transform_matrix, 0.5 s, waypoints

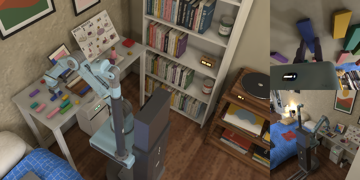R 618 49 21, -1 -1 -100, -100 1 1, 24. Base. Camera -537 758 1393, 37 -57 -73, -84 -54 -1
matrix: -0.014 -1.000 -0.005 0.618 -1.000 0.014 -0.006 0.049 0.006 0.005 -1.000 0.021; gripper: 0.024
base: 0.000 0.000 0.000

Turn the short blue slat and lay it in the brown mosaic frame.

matrix: -0.216 -0.976 -0.014 0.609 -0.976 0.216 -0.009 0.036 0.012 0.012 -1.000 0.063; gripper: 0.000
